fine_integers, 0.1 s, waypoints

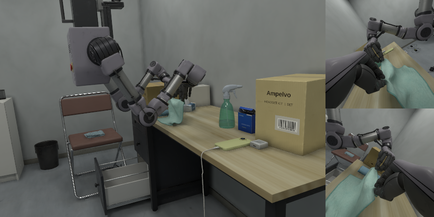R 470 -68 891, -1 39 -92, 16 91 39, 0, tips 15 35 124, 21 49 125, 5 48 126, -11 47 122, -28 48 109. L 469 56 890, 0 -39 -92, -16 91 -38, 0, tips 14 -35 123, 21 -49 125, 5 -49 125, -11 -47 122, -28 -48 109. Base. Camera -151 -1296 1108, 37 91 -19, 92 -39 -6
47007,-6838,89105,-2374,-30308,-6167,0,1500,3550,12416,2057,4919,12527,500,4786,12621,-1072,4681,12200,-2833,4827,10879,46898,5649,88989,2428,-30367,6138,0,1424,-3481,12340,2056,-4905,12510,500,-4949,12476,-1076,-4716,12185,-2828,-4806,10879,0,0,0

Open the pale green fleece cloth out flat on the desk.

48765,-6836,87435,-2397,-30313,-6391,42,1687,4916,11989,1956,3900,12121,500,4233,12347,-1026,4680,12200,-2853,4858,10877,48711,5632,87473,2509,-30333,6452,0,1675,-4540,11993,1951,-3949,12102,500,-4684,12349,-1127,-4782,12184,-2871,-4793,10880,-12,6,1
